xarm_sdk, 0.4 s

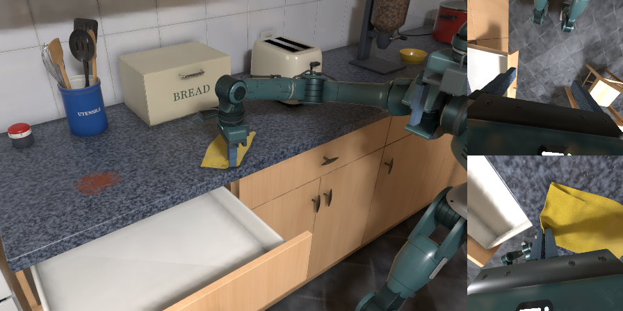R 455 -506 931, 0 0 -100, -29 -96 0, 4. L 351 -31 1201, 0 0 -100, 0 100 0, 110. Camera 949 217 1503, -48 -69 -54, -82 57 -1
right.set_servo_cartesian([454.7, -505.7, 931.1, 179.9, 0.2, -16.6])
right.set_gripper_position(29)
left.set_servo_cartesian([351.2, -31.3, 1201.1, -179.9, 0.0, -179.9])
left.set_gripper_position(850)

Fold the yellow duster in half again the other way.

right.set_servo_cartesian([453.6, -507.2, 949.4, 179.9, 0.2, -16.5])
right.set_gripper_position(120)
left.set_servo_cartesian([351.4, -31.2, 1201.4, -179.9, 0.0, -179.9])
